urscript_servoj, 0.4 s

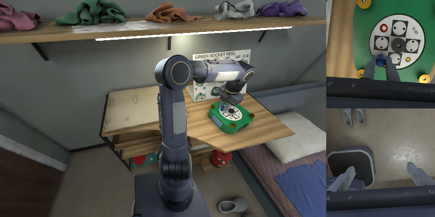R joints -12 -5 -24 109 -23 72 -5, 328 -349 842, 0 0 -100, 0 -100 0, 110. L joints 75 10 62 91 -30 74 6, 404 425 865, 11 3 -99, 25 -97 0, 19. Torso joints 296. Base. Head 78 47. Camera -13 78 1309, 14 67 -73, 98 -20 0
servoj([-0.2170, -0.0846, -0.4191, 1.9106, -0.3959, 1.2600, -0.0883]) # right
rq_move(0) # right
servoj([1.3080, 0.1760, 1.0892, 1.5933, -0.5165, 1.2874, 0.0980]) # left
rq_move(210) # left
set_torso([0.296])
set_base([0.000, 0.000, 0.0000])
set_head([1.3697, 0.8208])

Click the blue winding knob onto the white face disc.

servoj([-0.2177, -0.0836, -0.4182, 1.9088, -0.3957, 1.2620, -0.0872]) # right
servoj([1.2997, 0.1927, 1.0797, 1.6118, -0.5330, 1.2651, 0.1108]) # left
rq_move(255) # left
set_base([0.000, 0.000, -0.0005])
set_head([1.3685, 0.8206])
